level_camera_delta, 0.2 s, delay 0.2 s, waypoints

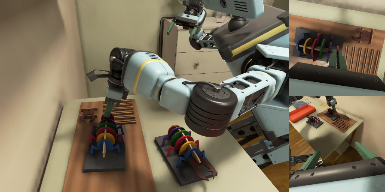R 183 251 1099, -45 60 -66, -87 -13 47, 110. L -126 416 620, -32 95 -1, -6 -2 100, 4. Base. Camera 519, 0 49 87, 100 -1 0

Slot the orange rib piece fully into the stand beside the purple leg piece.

R498500499500500500500 L500512497498499497496 B500500500
